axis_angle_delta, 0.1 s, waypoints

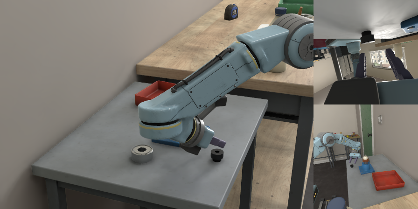R 486 295 54, -46 -70 -55, 83 -56 2, 43. Camera 262 1191 555, 35 -84 -41, -92 -38 -1

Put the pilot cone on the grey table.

position: 0.9 -0.3 1.1; rotation: 0.55 -0.53 -0.65 4.9; gripper: 4.7
